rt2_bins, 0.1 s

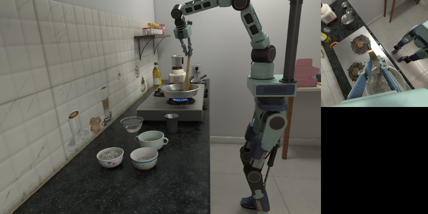R 487 -51 397, -16 -46 -87, -94 34 0, 20. Base. Camera 333 1489 501, 22 -93 -29, -97 -21 -6

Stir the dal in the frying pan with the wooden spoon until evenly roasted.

0 137 129 127 129 120 132 255 128 128 128
